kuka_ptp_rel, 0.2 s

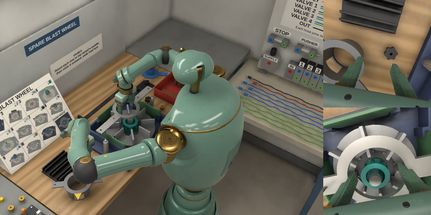R joints 89 22 -83 106 124 -119 -50, 428 -53 124, 1 -1 -100, -12 -99 1, 79. L joints 112 61 -117 115 116 -88 72, 431 297 91, 1 -1 -100, -12 -99 1, 54. Torso joints 334. Base. Camera -318 1110 1438, 31 -66 -69, -88 -47 5

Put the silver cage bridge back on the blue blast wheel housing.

R: PTP_REL {A1 -0.29, A2 -1.29, A3 -1.57, A4 3.51, A5 -1.23, A6 1.45, A7 4.11}
R: GRIP(89.7)
L: PTP_REL {A1 0.01, A2 -0.06, A3 0.00, A4 -0.01, A5 0.02, A6 -0.01, A7 0.05}
